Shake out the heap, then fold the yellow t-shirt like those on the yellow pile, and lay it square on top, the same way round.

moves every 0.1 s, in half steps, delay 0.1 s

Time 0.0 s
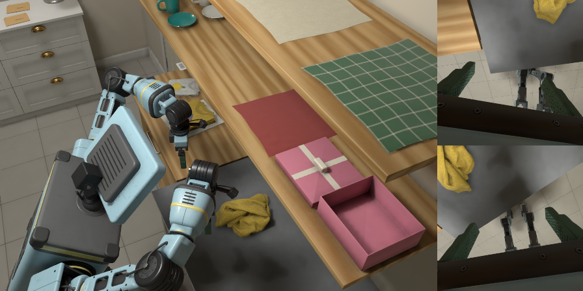C545 R490780451500600500505500400110e462741381 L465790531501600500507500400110e403736578

hold
B500500505
B500500517
B500500534
B500500549
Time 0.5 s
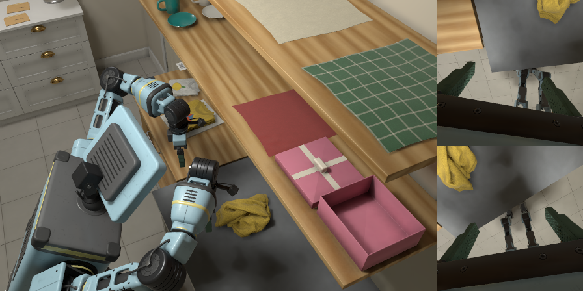C545 R490780453500600500507500400110e464741383 L463790533501600500509500400110e400736578

B500500561
B500500567
B500500568
B500500563
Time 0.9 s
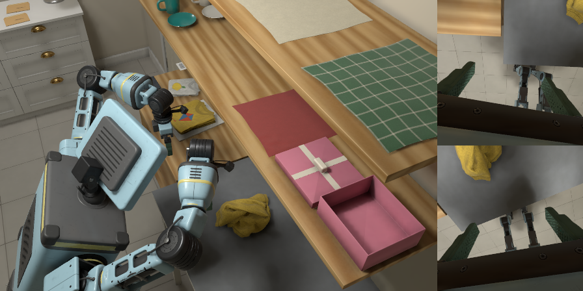C545 R486780477500600500527500404110e473741400 L445790550501600500528500404110e378736582

B500500556
B500500543
B500500527
hold
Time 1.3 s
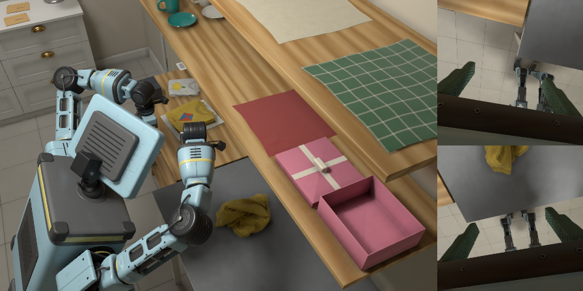C545 R481780494500600499541499409110e480741418 L428790560501600500542500409110e355736581

hold
R501502494500500498494 B500500500
R506508465503500492500
R512516432506500485491
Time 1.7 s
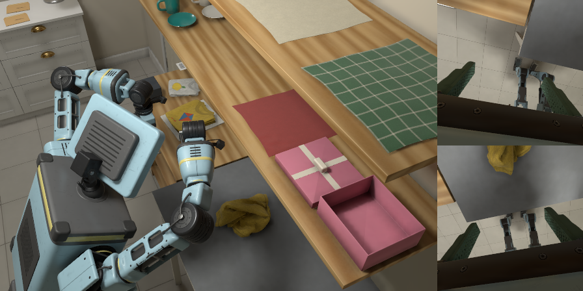C545 R480780495501600499542499409108e481741420 L428790560500600500543500410110e353736581

R516520413510500483500
R517522411510500483494e509504396
R516520413508500483500
R514520414506500483494
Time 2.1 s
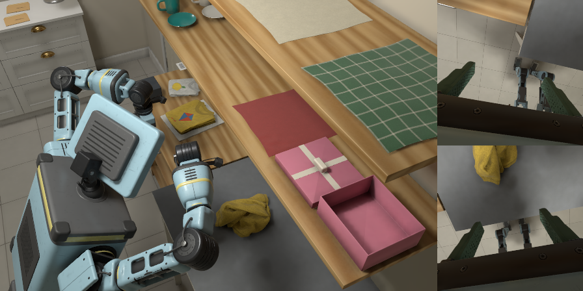C545 R484784476514599507542500409093e484742400 L427790560500600500543500410110e353736581

R516520413508500483500e506540405
R518520413508502481495
R518520413508502481500
R514520414508500483494
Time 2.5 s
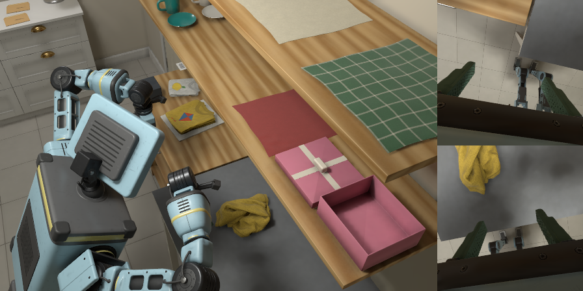C545 R487789457528595513541500409082e485748378 L427790560500600500543500410110e353736581

R514520414508500483500
R516520413506500481494
R516518415506500481500
R515516422506500483500
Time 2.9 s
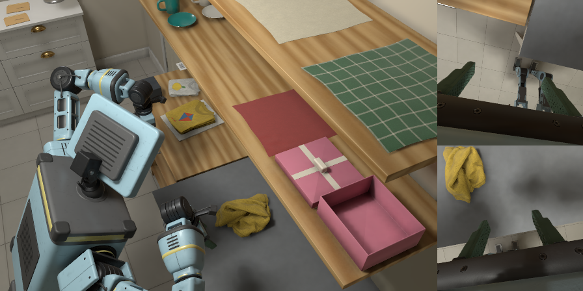C545 R490792441539590518542500409070e479758356 L427790560500600500543500410110e353736581

R508510451
R502504484502500498500
hold
hold
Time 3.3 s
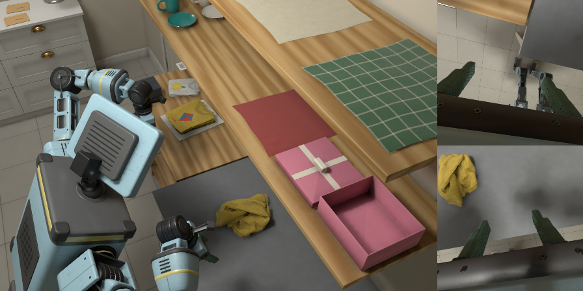C545 R492795430545587521542500409070e472766344 L427790560500600500543500410110e353736581

R524498495504502487500
R545496490509502477500
R555496489513500472500
R555494491513500472500
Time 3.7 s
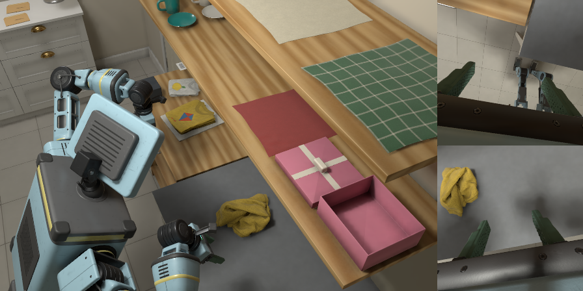C545 R497794429553582524541500409070e471768342 L427790561500600500543500410110e353736581

R553494491513500472500
R553494491513500472500
R553494491513500472500
R551492490513500472500
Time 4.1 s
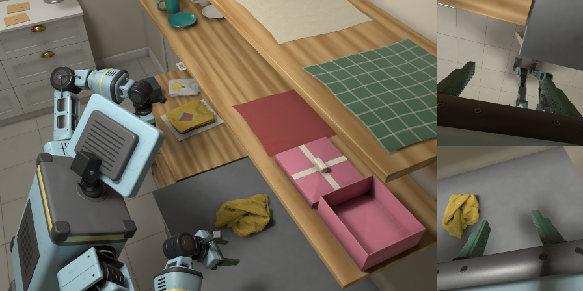C545 R510793427570565532541500409070e466774336 L427790561500600500543500410110e353736581

R551492490512500470500
R551492490512502470500
R551492490513502472500
R551492490513500472500
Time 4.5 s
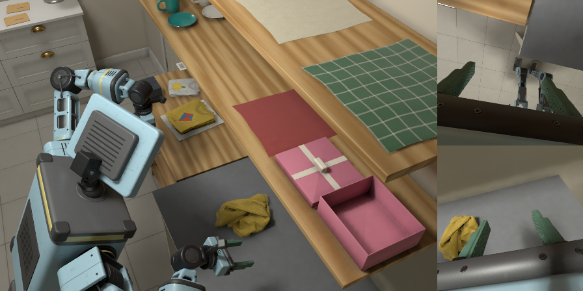C545 R521792425581545536541500409070e461780331 L427790561500600500543500410110e353736581

R551492490513500472500
R547492490511500472500
R528496495506500483500
R508498497
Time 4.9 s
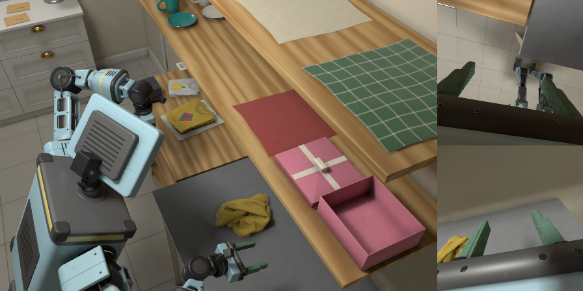C545 R532790424588526540541500409070e458783329 L427790560500600500543500410110e353736581

R500498498
hold
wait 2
L499500504500498498500
L495498509498494498500
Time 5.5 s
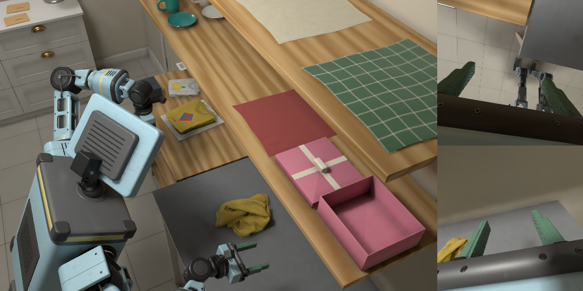C545 R532790423588525540541500409070e458783329 L427790561500600500543500410110e353736581

L492498513498492496500
L490498515498490496500e478508503
L488498520497488494500e474508501
L487498522495486495500e468514504
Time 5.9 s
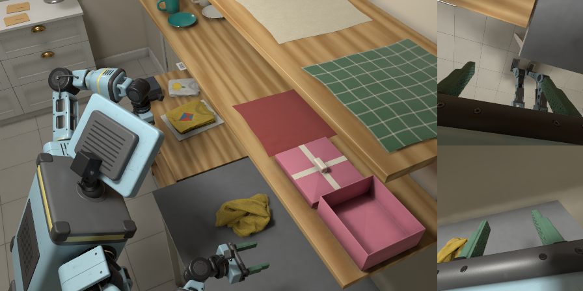C545 R532790423588525540541500409070e458783329 L426790563503600499548498412110e349738582

L485500524493486493500e467520506
L483502526493484493500e463524507
L483502526491482491500e461528509
L481504527489480491500e459534509
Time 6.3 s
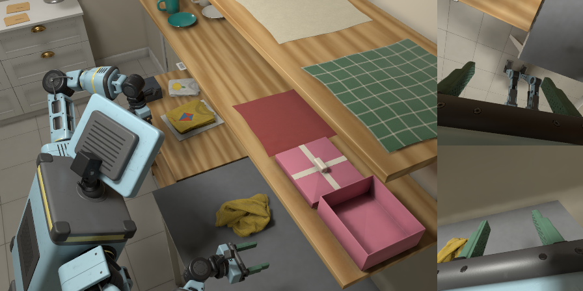C545 R532790423588525540541500409070e458783329 L422790568508600495557491418110e342742583

L481508525489480491500e461538509
L483512522487480490500e463546511
L486514520485482490500e465550510
L490518515483482490500e469556512
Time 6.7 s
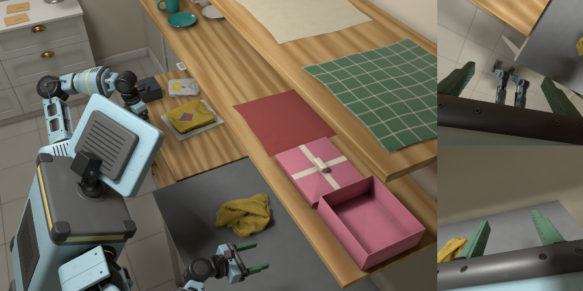C545 R532790423588525540541500409070e458783329 L419791573516598489566481428110e333751585

L495520511481484490500e475560513
L500522504480486488500e481562512
L506526499479488491500e488568514
L511524491477490491500e498570514
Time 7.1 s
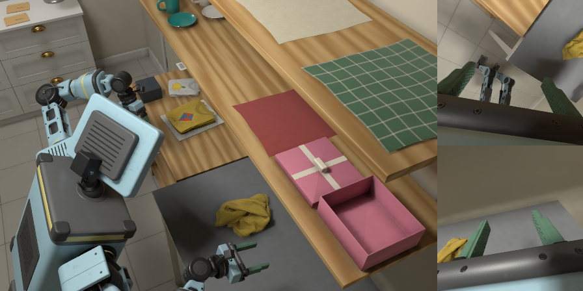C545 R532790423588525540541500409070e458783329 L417796576527593477573464442110e327764588

L518524484477492491500e510572515
L525524475479496493500e518568516
L532522468479500495500e526564517
L538518461479502495500e540562517
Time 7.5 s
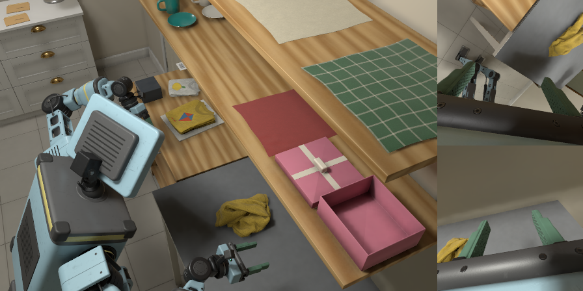C545 R532790423588525540541500409070e458783329 L420800573535587465573452452110e329779591

L549516454479502493500e552560514
L564512446481500492500e566560514
L577506442483498492500e580550512
L583506437485500496500e588540509
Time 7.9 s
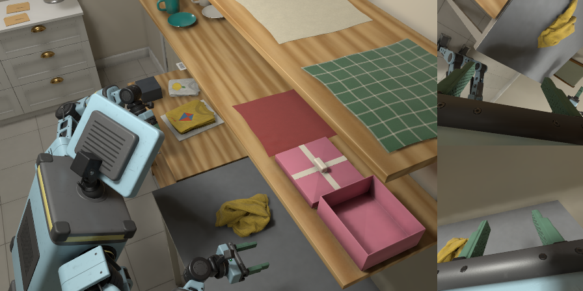C545 R532790423588525540541500409070e458783329 L432805562539578451570440461110e340792594

L577506436490504497500e589528505
L562512444498514500500e583510502
L546524450507520505500e582502498
L541526455513524506500e580492496
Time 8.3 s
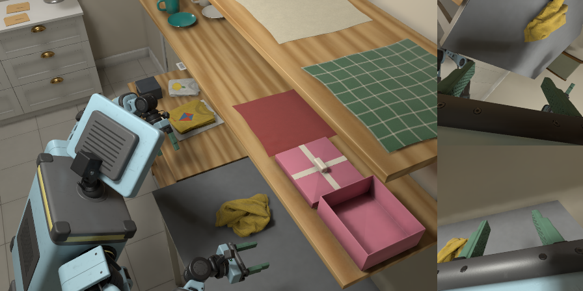C545 R532790423588525539541500409070e458783329 L448807549537574444567437462110e359799596

L537526457517524506500e578484492
L533522460519524508500e573476491
L528520462521522507500e571470487
L526520469523522507500e565468486
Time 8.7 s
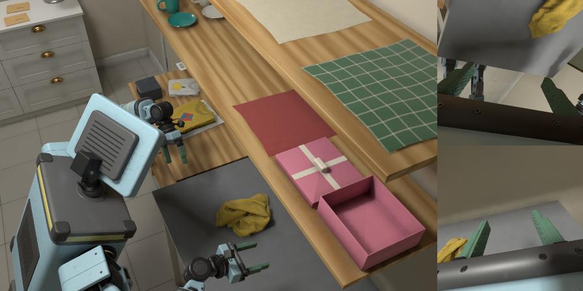C545 R532790423588525539541500409070e458783329 L455811541525581446563444446110e376795594

L525518473525520505500e564462482
L521516477527518505500e558458481
L518512484527516505500e552456479
L517510490527516505500e548458478
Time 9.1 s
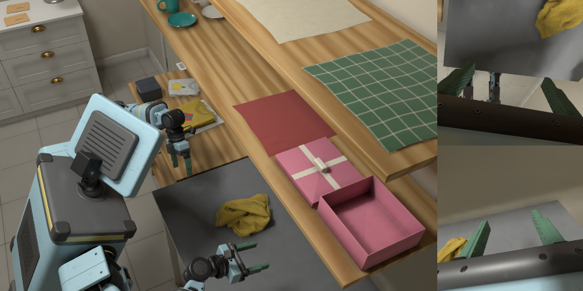C545 R532790423588525539541500409070e458783329 L462816534511591461554461426110e390788591

L515510494525514505500e540458479
L514508498525510505500e534458480
L512504503525508503500e528458480
L510502503521508504500e526464481
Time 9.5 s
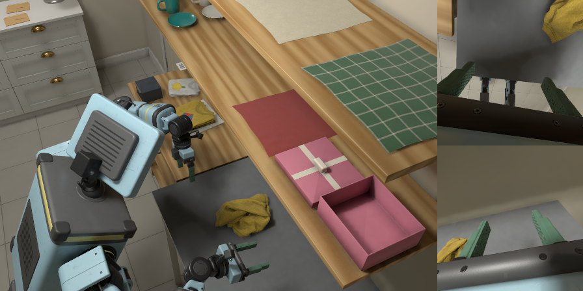C545 R532790423588525539541500409070e458783329 L465818532504598478547479414110e399778586

L509500505519508504500e522466479
L507502507516506502500e518476484
L507498507514504500500e512474486
L505500507512502503500
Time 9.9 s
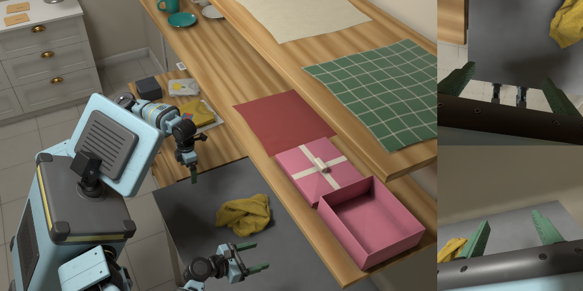C545 R532790423588525540541500409070e458783329 L467818533501600493543493410110e404771583

L504498503510502501500
L502500502
hold
hold
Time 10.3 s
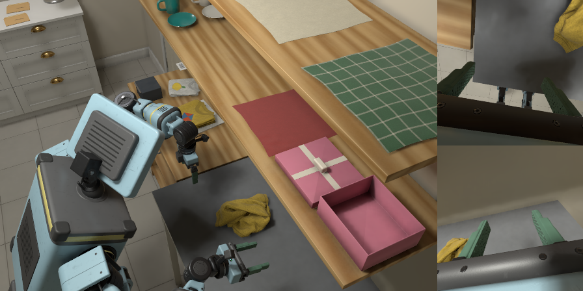C545 R532790423588525540541500409070e458783329 L468818534500600500541500409110e406769581

hold
L504504498500500500493
L520520485
L541538471500500500486
L552546463e552516461
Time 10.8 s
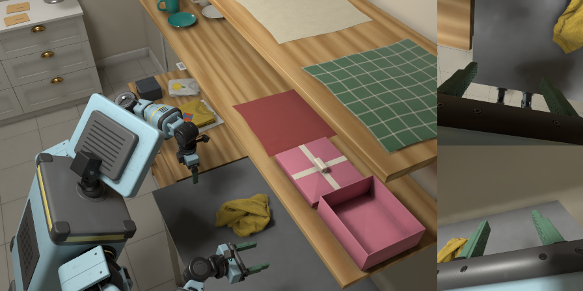C545 R532790423588525540541500409070e458783329 L469819534500600500542500409103e408769580

L552546461500500500492e549512460
L552544463
L552546463500500500493
L552548463
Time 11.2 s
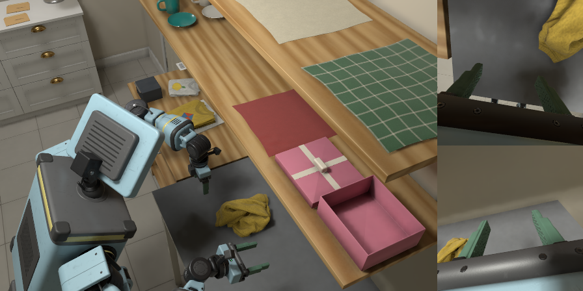C545 R532790423588525539541500409070e458783329 L479829526500600500541500409087e418773571

L548544466
L530526478
L509508493
L500500500
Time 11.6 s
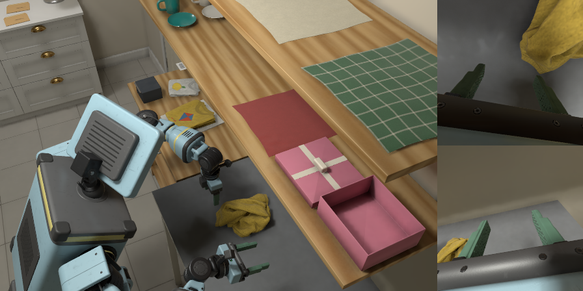C545 R532790423588525539541500409070e458783329 L490838519499600500541500409080e427778562

hold
L502502500500500500485
L518516502
L535532506500500500478
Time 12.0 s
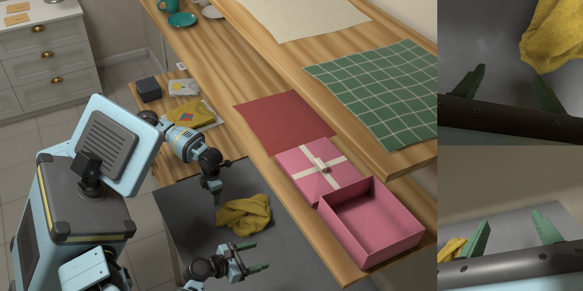C545 R532790423588525540541500409070e458783329 L490838519500600500541500409079e427778562

L543540507
L541542507
L527548505
L510550501e503522492
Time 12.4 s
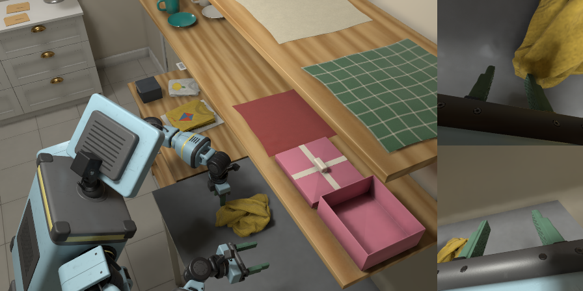C545 R532790423588525539541500409070e458783329 L498846520499600500541500409050e431784556

L500534500e500510498
hold
hold
hold
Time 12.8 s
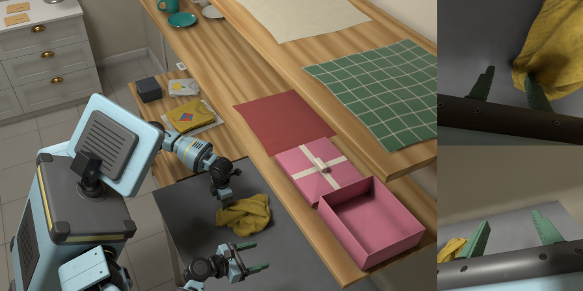C545 R532790423588525540541500409070e458783329 L500853521500600500541500409050e432786555

hold
L500504500
L500508500
L500510500
L500510500500498498500
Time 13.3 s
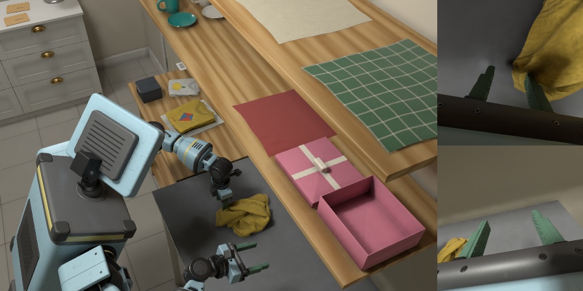C545 R532790423588525540541500409070e458783329 L500854521500600500541500409050e432787555

L500512500
L500512500500500500500
L502510500
L502510500
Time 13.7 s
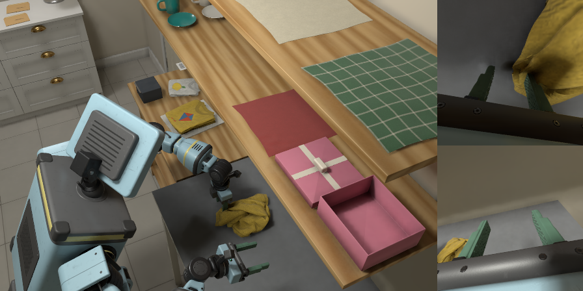C545 R532790423588525540541500409070e458783329 L500856521501600500542500409050e431788555

L500510500
L498510498
L500512498
L500514500
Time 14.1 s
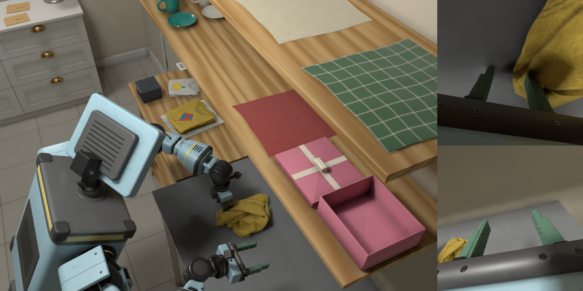C545 R532790423588525540541500409070e458783329 L500858520501600500542500409050e432789555

L500500500
hold
hold
hold
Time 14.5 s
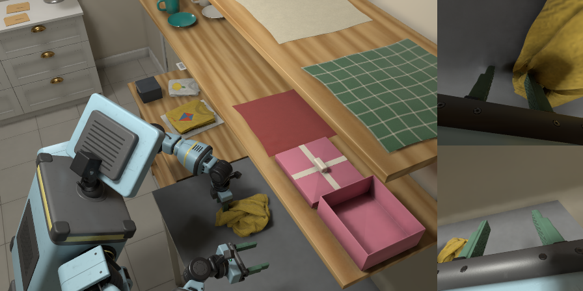C545 R532790423588525540541500409070e458783329 L500858521501600500542499409050e432789555

hold
hold
L498502500500500500492
hold
hold
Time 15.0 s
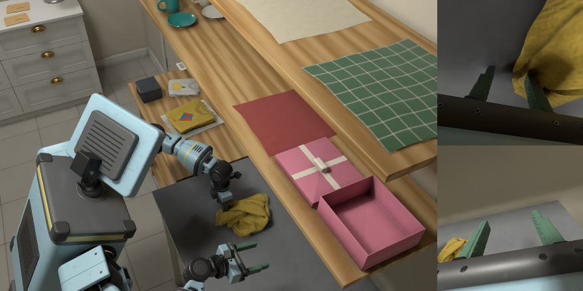C545 R532790423588525540541500409070e458783329 L500858520500600500542500409050e431789555

L500502500
L500502500500500500491
hold
hold
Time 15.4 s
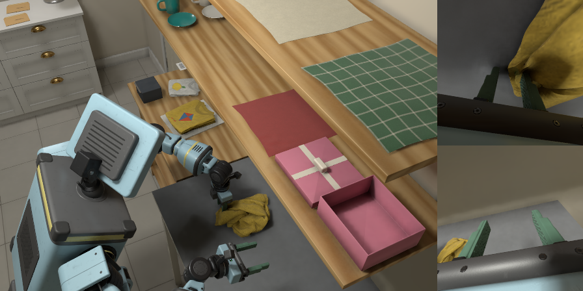C545 R532790423588525540541500409070e458783329 L500858520501600500542499409033e431790555

L500504502
L500504502502500502492
hold
L500504500500500500500
